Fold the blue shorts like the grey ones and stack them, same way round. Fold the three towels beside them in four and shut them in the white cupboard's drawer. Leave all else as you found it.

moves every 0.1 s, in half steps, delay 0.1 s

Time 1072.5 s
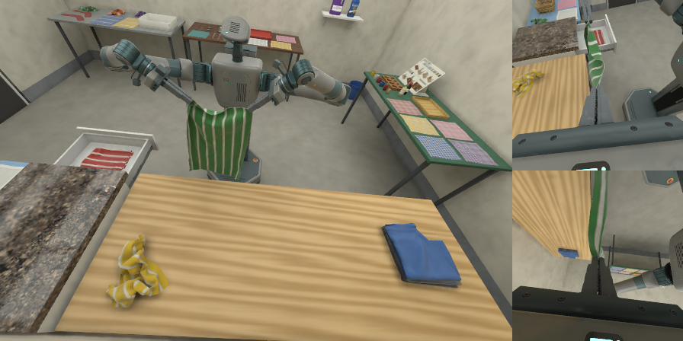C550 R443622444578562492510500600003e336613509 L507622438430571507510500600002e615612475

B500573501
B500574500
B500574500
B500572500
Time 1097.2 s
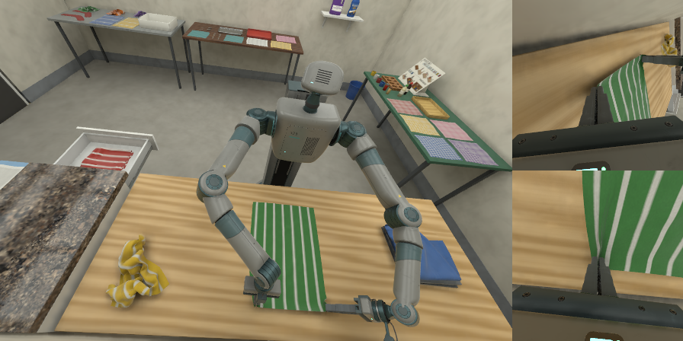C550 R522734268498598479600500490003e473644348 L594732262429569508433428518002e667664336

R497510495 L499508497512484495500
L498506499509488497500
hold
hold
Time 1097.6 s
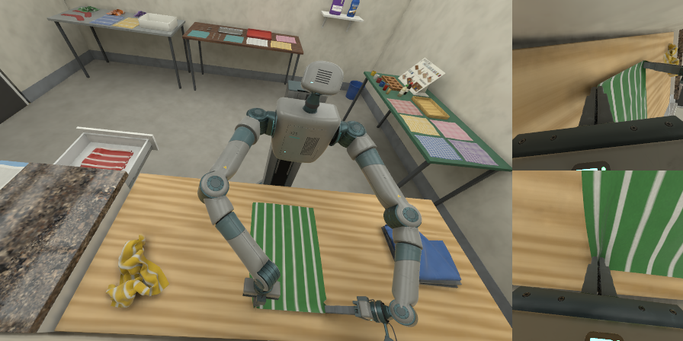C550 R522735267498598479600500490003e474646348 L594733261429570507430429508002e666663336

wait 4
L499496504
hold
hold
hold
R496502501500500500509 L499498504
R491504501500500500519
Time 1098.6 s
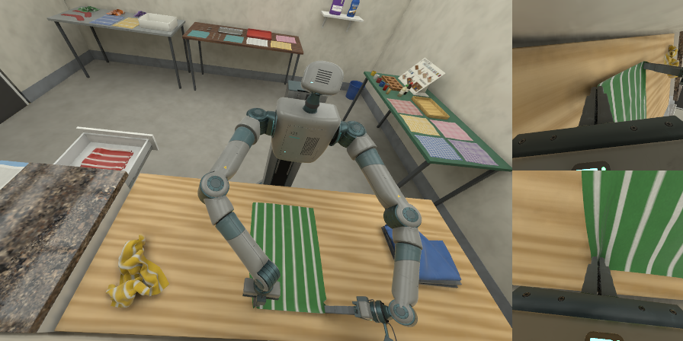C550 R522735267498598479600500490003e474646348 L594733261429571507430429507002e666663336

R487504502
R486502504500500500511
R485498506
R485498506500500500510
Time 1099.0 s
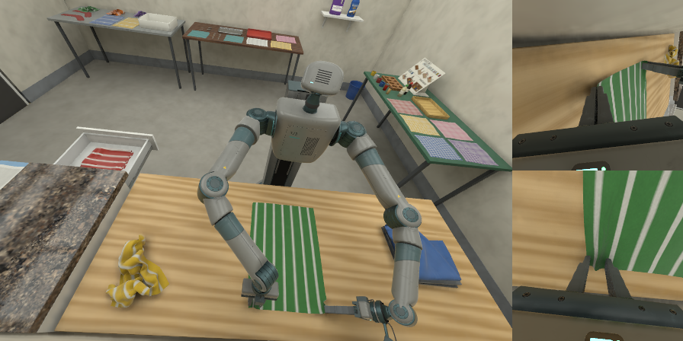C550 R520736267498598479600500490033e473646348 L594733261429571507430429507002e666663336

R484498503
R484498503500500500509
R484498503
R484498503
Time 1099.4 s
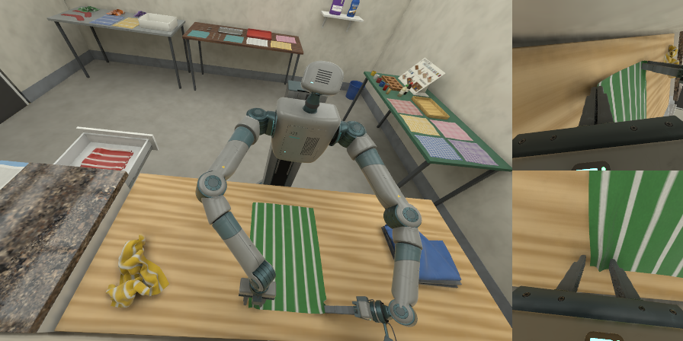C550 R518736267498598479600500490052e472646349 L594733261429571507430429507002e666663336

R488498505
hold
hold
hold
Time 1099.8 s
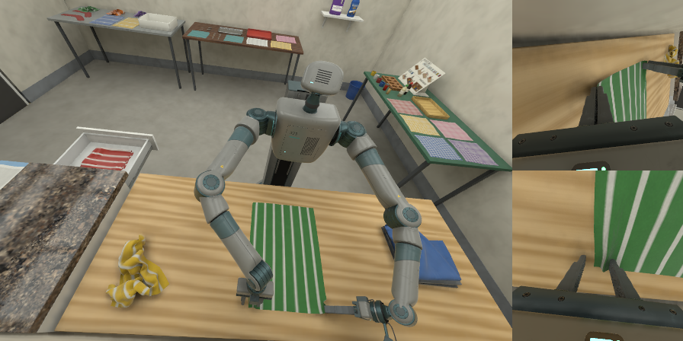C550 R516736268498598479600500490052e470646349 L594733261429571507430429507002e666663336

R499494502 L497492503500500500516
R499490502 L494488504500500500522
R499482502 L494486504
R499478502 L499486504
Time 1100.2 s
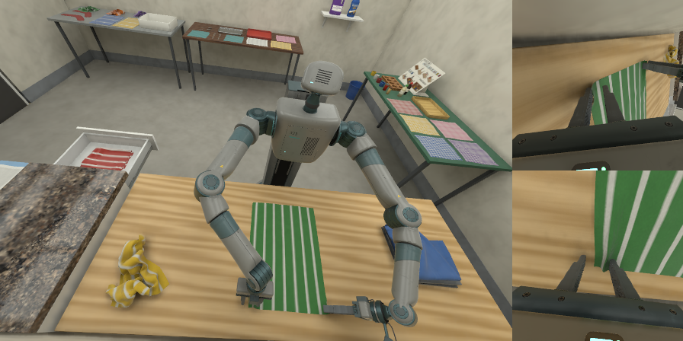C550 R516736268498598479600500490052e470646349 L594733261429570507430429507024e666663336

R499476502 L506488502
R501476503500500500503 L514490502
R501478503 L523494501
R499480502 L527496500
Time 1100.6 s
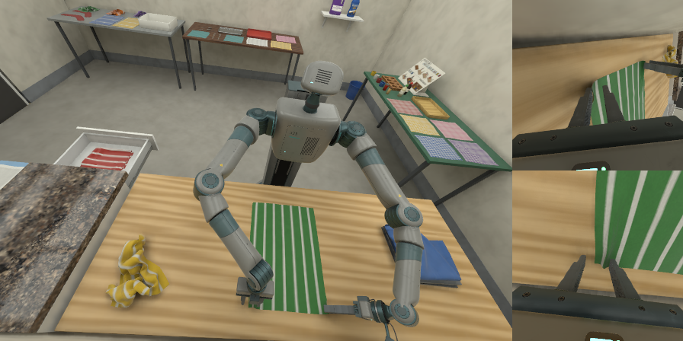C550 R516733267498598479600500490054e470644350 L594731261429571507430429507024e667662336

R499484502 L527496500
R499488502 L525496502
hold
L510498503
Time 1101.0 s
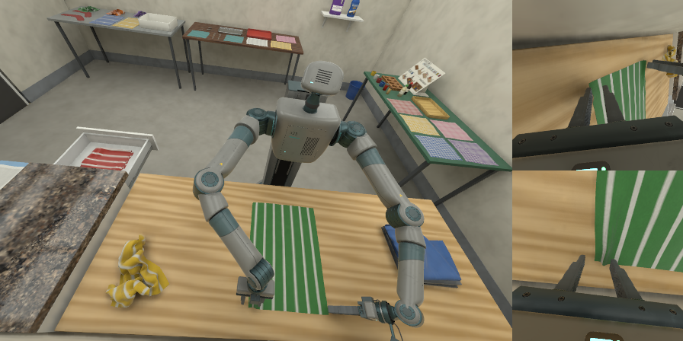C550 R516730267498598479600500490055e469643350 L598731261429570507430429507024e668662336

hold
hold
hold
R499486510500494500500 L508488509495504496506
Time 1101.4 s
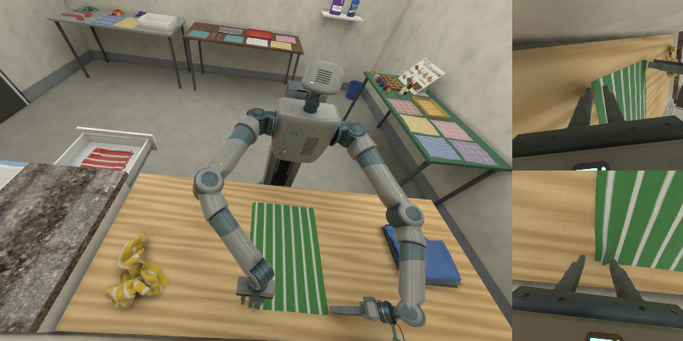C550 R516730267498598479600500490055e469643350 L600731261429570507430429507024e668663337

R500472521501488503500 L518476516490510492512
R500454534503478503500 L532458525483516486500
R500440544504470506500 L541446535479524481504e552440515
R500438551504466506500 L542444539474526477500e554434514
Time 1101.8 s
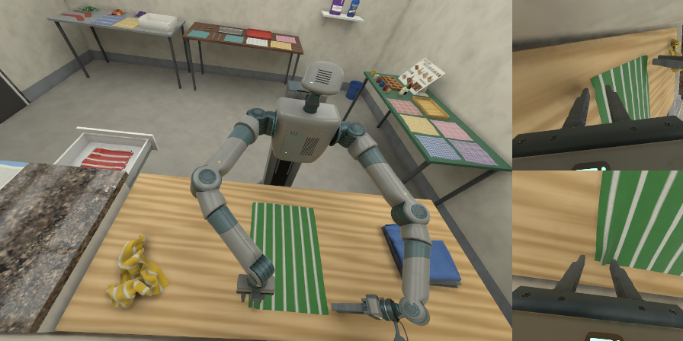C550 R516726270498598480600501497055e467641351 L603728263433574507427433515040e673660338

R500442551504464506500 L534446543474530477503e546434513
R500452551506462506500e479468514 L524452543477534480500e529446507
R502458551507460504500e478472516 L513458544481538481500
R500462551507458504500 L507460544484540484500
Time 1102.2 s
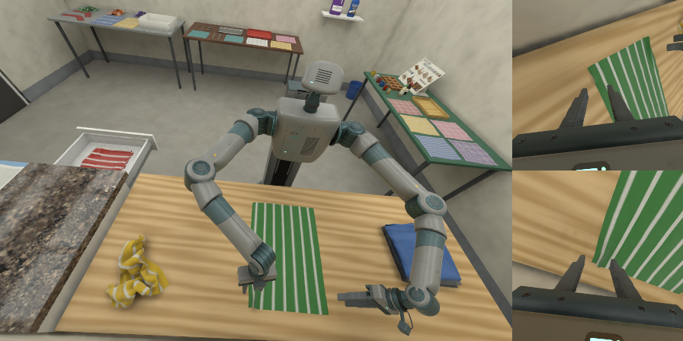C550 R516717278499598482598505517055e463635353 L608719269444582506424445535043e682649341

R500466551505456504500 L503462547486542485504
R500468551505456504500 L503464547486542485500
R500468551506458502500 L502464547487542483500
R500468551506458502500 L501466549487542483500
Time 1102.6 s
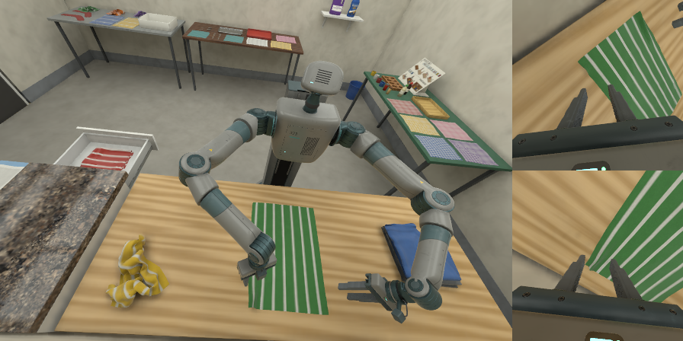C550 R516713285500599484593506537055e458631356 L609715275451587510429454554047e684643341

R501470549505458504500 L499466548487542483503e496462501
R501472549507458504500 L497468547486542485500e496460501
R503474549507458504500 L497468547486542485500e496464501
R501474549505458504500 L495470547486542485500e494468500
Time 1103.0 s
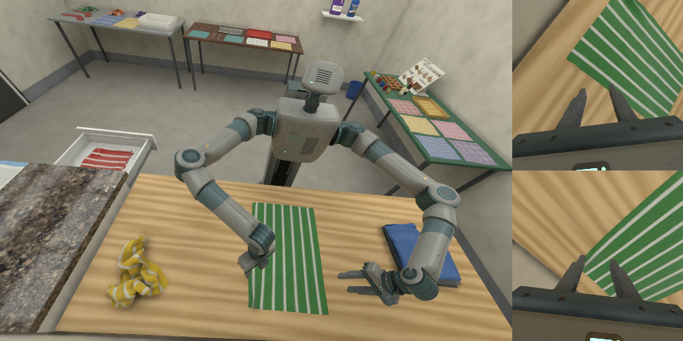C550 R517707293502599488580506560055e454628359 L609709283463592513442466574050e685636342

R501476549506458502500 L493472548487540483503e492470499
R501478549506456502500 L490474549485540482500e492470499
R501480549505456504500 L488474551487542483500e488468498
R502482547505458504500 L486476550486542485500e488470498
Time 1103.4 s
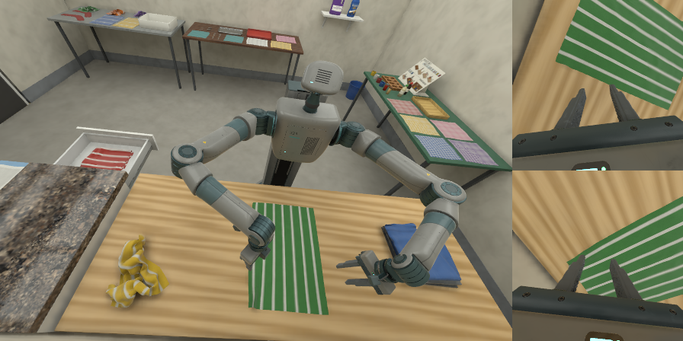C550 R517704300503600491563505577055e452626362 L607705290475596512457478588053e685631342

R503482547505458504500 L484478549486542485500e484468497
R502484547507458504500 L481482551486542485500
R502486547507458504500 L477484551487542483500
R502488547505458504500 L473486552487542483500
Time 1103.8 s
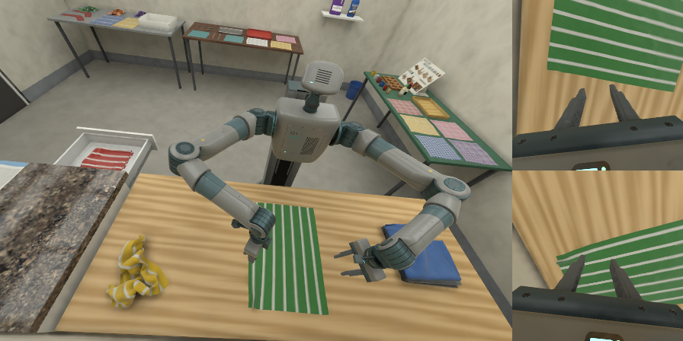C550 R517701307502600495544504590055e449625364 L605702298485599509477488597053e683625342

R502490547505458504500 L471488551487540483503
R501492542506460502500 L469490549486538485500
R502494539506464502500 L471492545487534487500
R503496530504472501500 L473494537490528491500
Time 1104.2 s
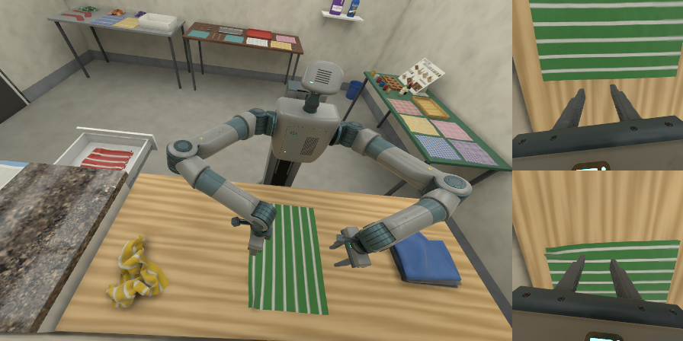C550 R517700314501600498522502597055e448624365 L600700305496600503498497600056e679621341

R501498523503478503500 L480498529494520494500
L488498517497512495500
R501498509 L494498511499506497500
L498498506
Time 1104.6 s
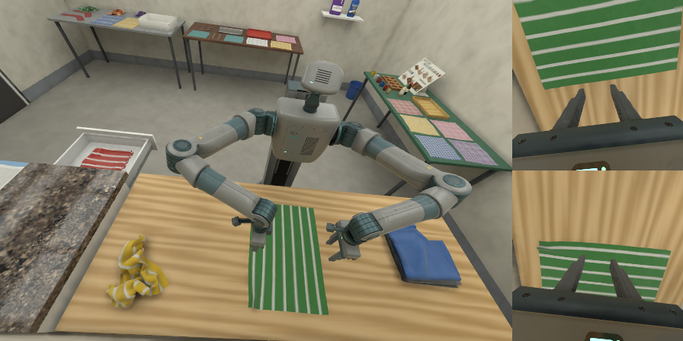C550 R517700317500600500511500599055e447624365 L597700309500600500509500600056e676619340

hold
hold
R501510504 L501510504
R500524506e501512496 L501522509
R501544511500498500500e502520494 L504544514
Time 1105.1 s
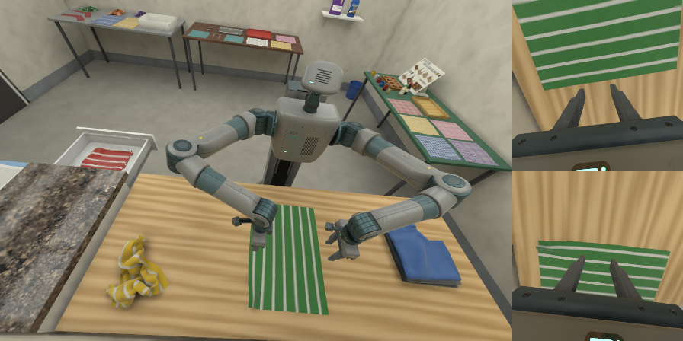C550 R518701318500600500510500599055e447624365 L597701310500600500510500600056e675619340

R502558513e497528497 L505558516500498500500
R501566515e500536494 L506568521
R501570515501498498500e500540494 L506572521
R501572517 L505574523
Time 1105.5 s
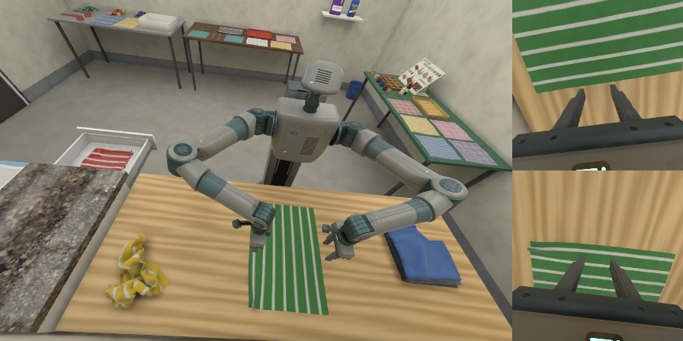C550 R518710319500600500509500600055e447628365 L598710312500600500509500600056e676623339

R501574515 L506574521499498502500
R501574517500498500500 L505574523e499538496
R501574515 L506572521e499538496
R503568516500498500500 L504568520500498500500
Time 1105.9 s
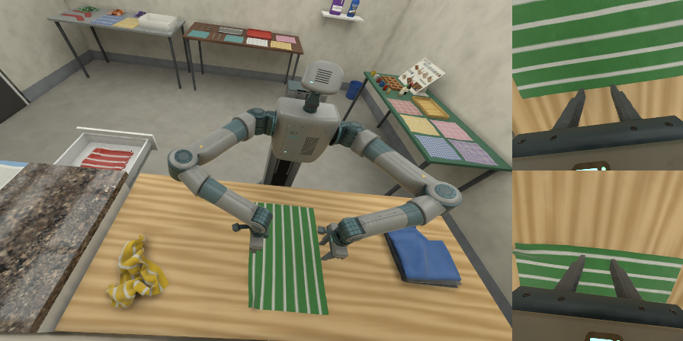C550 R518722322500600500508500600055e446634364 L598722315500600500508500600056e677630339

R502560513 L505560518
R502548513500498500500 L503548516
R501536511 L502536513
R502520507 L501520509
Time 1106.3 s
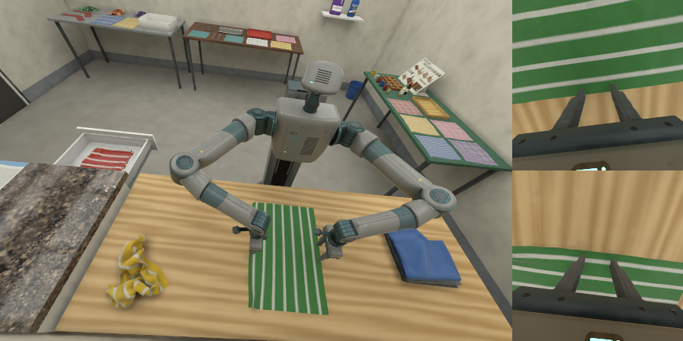C550 R518731324500600501507499600055e447640364 L599731318500600500507500600056e677635338

hold
R501502503 L501502503
hold
hold
hold
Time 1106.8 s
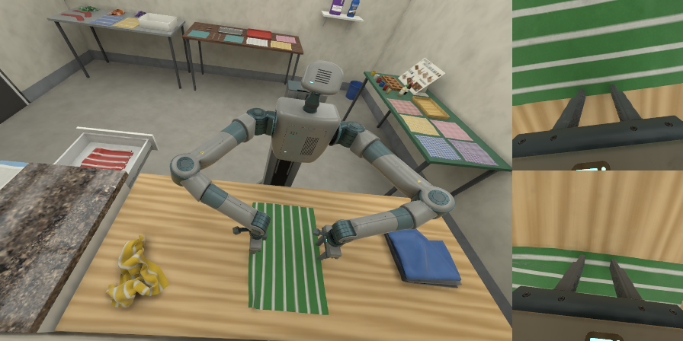C550 R518733324500600501507499600055e447642364 L599733318500600500507500600056e677637338

hold
hold
L502498501
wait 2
R499504502 L500504500
R499510502 L499510502
R499514502 L499514502
R499516502 L501516503
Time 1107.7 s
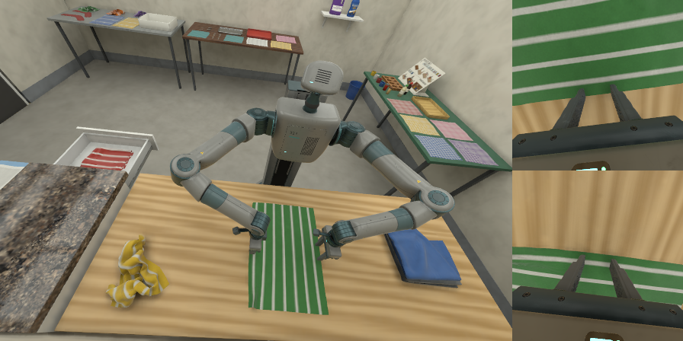C550 R518734324500600501507499600055e447642364 L599734318500600500507500600056e677637338

R499516502498498499500 L501516503
R499516502 L501514503500498500500
L499510502
hold
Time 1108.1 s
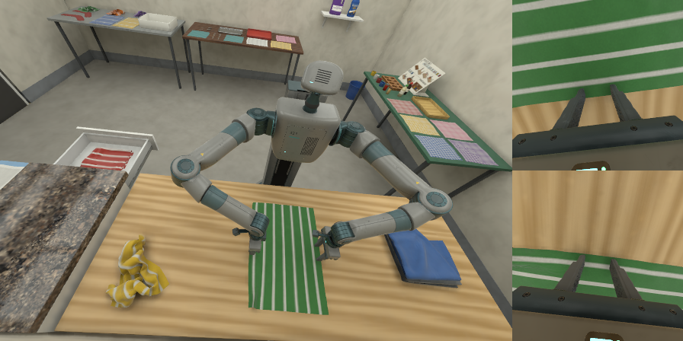C550 R518737324500600500506500600055e447644364 L599737318500600500507500600056e676639338

L501504503500500500497
hold
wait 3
R501504503
L501504503500500500503
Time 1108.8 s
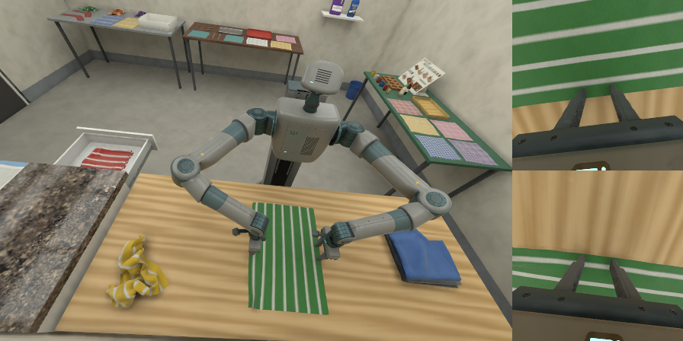C550 R518737324501600500506500600055e447644364 L599737318500600500507500600053e676639338

R499506502 L501506503
hold
L502506501500500500497
hold
